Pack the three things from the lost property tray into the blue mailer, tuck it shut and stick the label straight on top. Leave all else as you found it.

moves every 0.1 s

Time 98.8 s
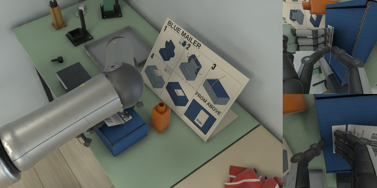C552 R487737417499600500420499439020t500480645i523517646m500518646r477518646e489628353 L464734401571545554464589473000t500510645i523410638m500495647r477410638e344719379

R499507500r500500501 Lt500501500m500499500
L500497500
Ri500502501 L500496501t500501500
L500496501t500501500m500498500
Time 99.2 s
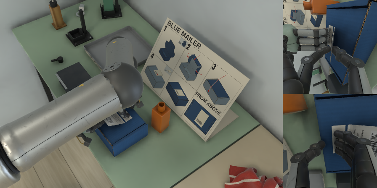C552 R487737417499600500421499439019t500480645i523517646m500518646r477518646e489628353 L464732401571545554464589473000t500513646i523410638m500495647r477410638e344719379

Rm500501501 L500497501t500503499m500496500
L499498500t500507499i500496498m500491500r500496498
Ri500503502m500501502 L498499499t500509499i500493495m500490500r500493495
L497499498t500508498i500492494r500492494
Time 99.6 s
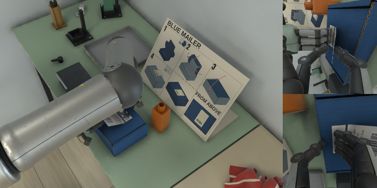C552 R487737417499600500421499439019t500480645i523517646m500518646r477518646e489628353 L464732401571545554464589473013t500519646i523406636m500488647r477406636e345719379

L496499498t500506498i500493494r500492494
Rm500501501r500500501 L496499497t500502498i500494496
R499508499m500501501 L495499497t500499498r500496497
L495499497t500496498
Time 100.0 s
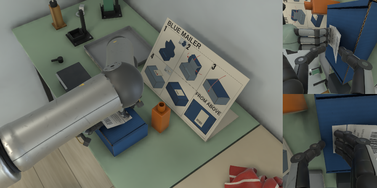C552 R487737417499600500421499439020t500480645i523518647m500518647r477518647e489628353 L464732400571545554464589473026t500527645i523398630m500484647r477398630e344719379

L495499496t500494498i500499500m500500499
Ri500503501 L494499496t500493498
L494498496t500492498
L494498496t500492498
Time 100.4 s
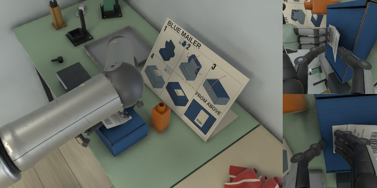C552 R487737417499600500421499439020t500480645i523518647m500518647r477518647e489628353 L463732400571544554464590473023t500525645i523398630m500484646r477397629e343719379

Rm500501501 L494498495t500492498i500499499
L494499495t500492498
L494499495
L495499497t500498500
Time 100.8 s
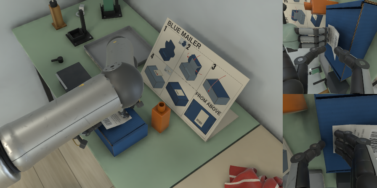C552 R487737417499600500421499439020t500480645i523518647m500518647r477518647e489628353 L461732398571545554464589473017t500519644i523399630m500484646r477397629e342719378

L497500499t500501501
L496500498t500501501
L493500496t500500501
L492500495
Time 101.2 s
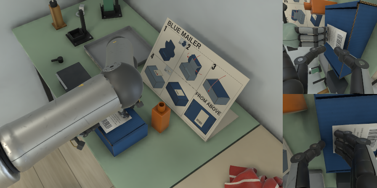C552 R487737417499600500421499439020t500480645i523518647m500518647r477518647e489628353 L459732397571545554464589473016t500518644i523399630m500484646r477397629e340719377

L492500495
hold
hold
hold
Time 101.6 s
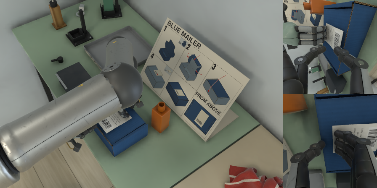C552 R487737417499600500421499439020t500480645i523518647m500518647r477518647e489628353 L457732395571545554464589473016t500518645i523399630m500484646r477397629e338719376

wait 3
L501500500
Ri500503501
Rr500501500
hold
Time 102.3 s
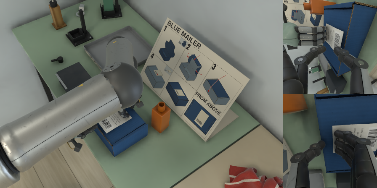C552 R487737417499600500421499439020t500480645i523518647m500518647r477518647e489628353 L458732395571545554464589473016t500518645i523399630m500484646r477397629e339719376

R500507499m500502500 L496499502500501500500
R500502499 L483497512500506500500
R499497499m500502501 L468495523500512499500t500503500m500498500e454501552
R496494497 L461493531501515498500t500506500m500494500e444493571
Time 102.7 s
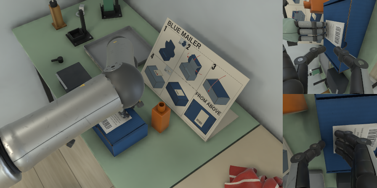C552 R487737417499600500420499439021t500480645i523519647m500519647r477519647e489628353 L451731400576545547462589476016t500518645i523399630m500484646r477397629e328719387

R491491495i500501500m500499500 L461490533501514498500t500509500m500491500e443482578
R485493490i500498499r500499500 L462489535500513498500t500511500m500489500e443469575
R481497486 L464488537500513499500t500512500m500488500e439457568
R482502486 L464488538501513499500t500513500m500488500e440445562
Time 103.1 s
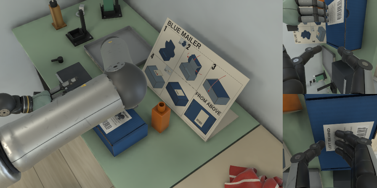C552 R483735414500600500420500439021t500480645i523520647m500519647r477519647e491625350 L437727413584542533461591484034t500527645i523399630m500474646r477397629e303707417

R487505490 L466488537501512498500t500513500m500488500e448437557
R492509494 L477493523500509499500t500513500m500488500e469454538
R497511497
R500508498 L500499499
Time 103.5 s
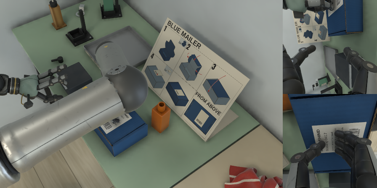C552 R478737412501600500420501440019t500481644i523519646m500519647r477518647e491627349 L425722426589541521460591491065t500542645i523399630m500459646r477397629e288689433

R500505496
R498499495m500499500
R495493493 L500501500
R488492490t500499501
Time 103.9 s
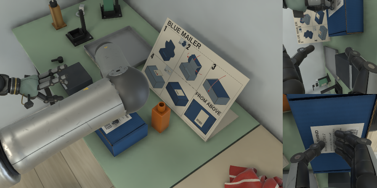C552 R477736410500600500420500440020t500480645i523519646m500518647r477518647e492626348 L426723426589541521460591491069t500544645i523399630m500457646r477397629e288689433

R482494486
R483500486
R489504490t500501500
R495508495
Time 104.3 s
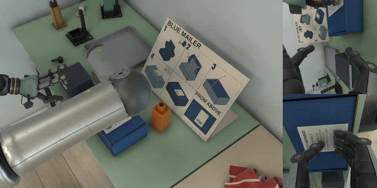C552 R471736405500600500420500439020t500480645i523519646m500518647r477518647e493626346 L426722425589541521460591491069t500544645i523399630m500457646r477397629e288689433

R499510498
R500507499
hold
Rt500498501
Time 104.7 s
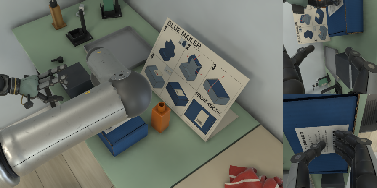C552 R471738405501600501420501440018t500482644i523519646m500518647r477518647e493627346 L426722425589541521460591491069t500544645i523399630m500457646r477397629e288689433

hold
Rt500497501
hold
L500499498
Rt500497502m500501500
Rr500501500 L500499498
Rt500496502
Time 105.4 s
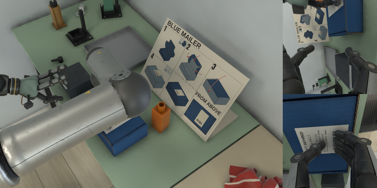C552 R471738405501600501420501440019t500481644i523519646m500518647r477518647e493627346 L426722425589541521460591491069t500544645i523399630m500457646r477397629e288689433

hold
Rt500496502
R499498498
R499485498t500495503
R501472494t500494501i500503500m500503500r500503500
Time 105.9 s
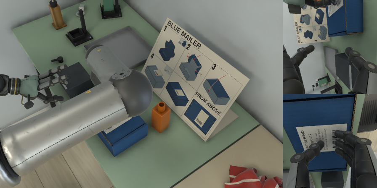C552 R471734405500600500420500440023t500478646i523519646m500519647r477519647e493626345 L426723425589541521460591491069t500544645i523399630m500457646r477397629e288689432

R501467482t500494499i500507500m500507500r500507500
R503469470t500492499i500510500m500510500r500510500e510477472
R505471459t500491499i500511500m500512500r500512500e512477462
R506471452t500489499i500512500m500512500r500512500e512480455
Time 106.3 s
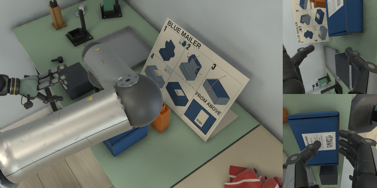C552 R472721391500600500420501439042t500470645i523529647m500529647r477529647e497616333 L426722425589541521460591491069t500544645i523399630m500457646r477397629e288689432

R506471450t500488500i500512500m500512500r500512500e510482451
R506471451t500487500i500512500m500512500r500512500e507483449
R505471452e504485448
R504477461e501489457
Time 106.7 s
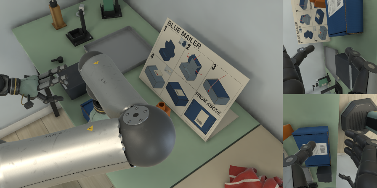C552 R475708371500600501420501439066t500457645i523541647m500542647r477542647e501609311 L426722425589541521460591491069t500544645i523399630m500457646r477397629e288689433

R502488479
hold
hold
hold
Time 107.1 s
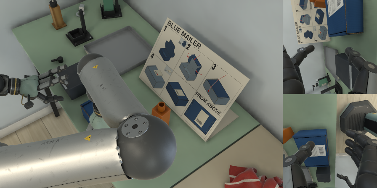C552 R476707368500600500420500439069t500456645i523542647m500543647r477543647e501607305 L426722425589541521460591491069t500544645i523399630m500457646r477397629e288689433

R499499499500501500500
hold
R499499499500500500500
hold
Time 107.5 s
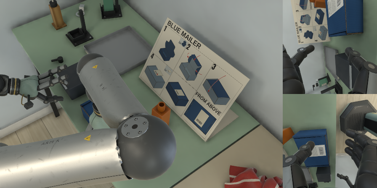C552 R476707368500600500420500440069t500456645i523542647m500543647r477543647e501607305 L426722425589541521460591491069t500544645i523399630m500457646r477397629e288689433

hold
hold
hold
hold
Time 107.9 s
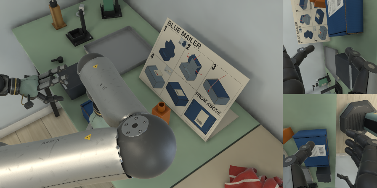C552 R476707368500600500420500440069t500456645i523542647m500543647r477543647e501607305 L426722425589541521460591491069t500544645i523399630m500457646r477397629e288689433

hold
hold
hold
hold
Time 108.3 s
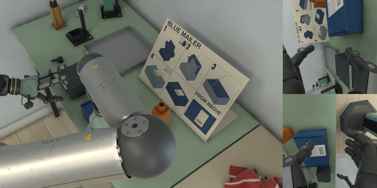C552 R476707368500600500420500440069t500456645i523542647m500543647r477543647e501607305 L426722425589541521460591491069t500544645i523399630m500457646r477397629e288689432

done
